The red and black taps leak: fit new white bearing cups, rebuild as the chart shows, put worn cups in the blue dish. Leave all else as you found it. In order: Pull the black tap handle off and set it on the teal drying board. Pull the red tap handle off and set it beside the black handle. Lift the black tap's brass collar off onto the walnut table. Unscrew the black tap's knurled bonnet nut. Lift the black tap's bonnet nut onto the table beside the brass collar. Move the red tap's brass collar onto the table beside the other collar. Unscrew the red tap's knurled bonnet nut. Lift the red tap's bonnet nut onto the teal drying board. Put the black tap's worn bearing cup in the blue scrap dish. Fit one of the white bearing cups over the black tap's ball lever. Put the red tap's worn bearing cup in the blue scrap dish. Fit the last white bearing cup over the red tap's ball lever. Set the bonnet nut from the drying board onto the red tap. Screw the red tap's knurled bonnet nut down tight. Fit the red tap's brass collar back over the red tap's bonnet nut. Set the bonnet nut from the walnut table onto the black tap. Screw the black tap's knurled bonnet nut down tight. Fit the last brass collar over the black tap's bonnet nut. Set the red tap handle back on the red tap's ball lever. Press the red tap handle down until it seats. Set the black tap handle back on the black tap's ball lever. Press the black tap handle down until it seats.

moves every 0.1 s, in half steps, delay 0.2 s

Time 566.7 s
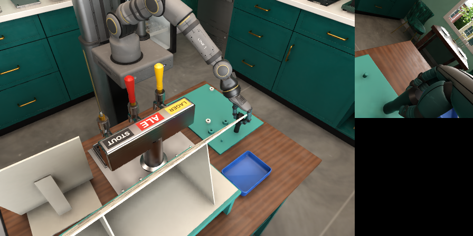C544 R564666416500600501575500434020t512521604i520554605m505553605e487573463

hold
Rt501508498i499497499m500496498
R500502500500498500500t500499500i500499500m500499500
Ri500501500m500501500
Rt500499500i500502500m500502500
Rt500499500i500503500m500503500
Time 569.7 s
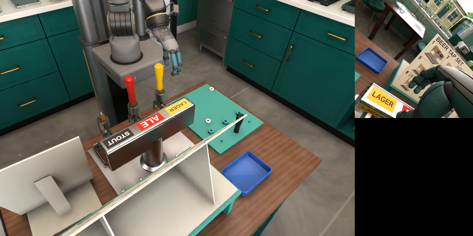C544 R491598405500600499542499409043t512512604i520567605m505567605e448542500

R370500477501514502500
R398526483500510500500
R430548487500508500500
R460568492
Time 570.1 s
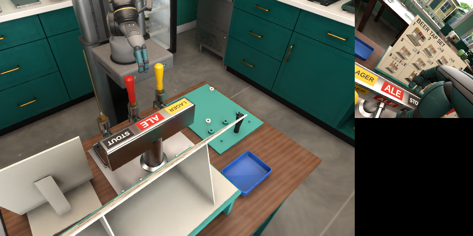C544 R469598402500600499533499406043t512512604i520567605m505567605e447542503

R481576495
R492570497
R497554499
R500534500
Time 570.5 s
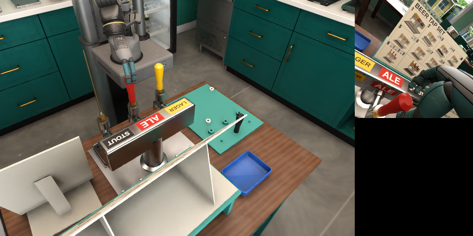C544 R465609401500600500532500405043t512512604i520567605m505567605e446542501

hold
hold
hold
hold
